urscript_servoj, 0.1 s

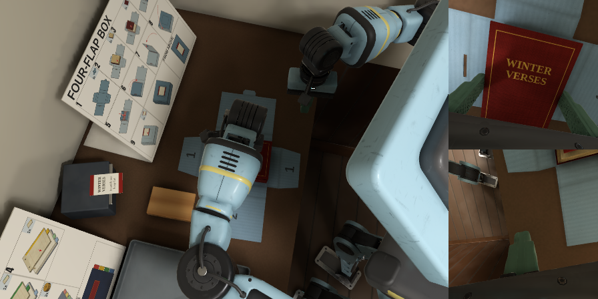R joints 98 47 -70 113 87 -98 -52, 444 -198 73, -12 9 -99, 89 45 -7, 0. L joints 108 12 -85 86 80 -91 100, 508 2 47, -1 -2 -100, 45 -89 1, 104. Torso joints 380. Base. Camera 361 326 943, 20 -32 -93, -82 -58 3
servoj([1.7144, 0.8129, -1.2207, 1.9738, 1.5271, -1.7108, -0.9146]) # right
rq_move(255) # right
servoj([1.8830, 0.2096, -1.4822, 1.5086, 1.3908, -1.5934, 1.7514]) # left
rq_move(14) # left
set_torso([0.380])
set_base([0.000, 0.000, 0.0000])

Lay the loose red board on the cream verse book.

servoj([1.7166, 0.8131, -1.2193, 1.9750, 1.5287, -1.7126, -0.9132]) # right
rq_move(254) # right
servoj([1.8787, 0.2054, -1.5093, 1.4955, 1.3870, -1.5643, 1.7471]) # left
rq_move(25) # left
set_torso([0.379])
set_base([0.000, 0.000, 0.0001])
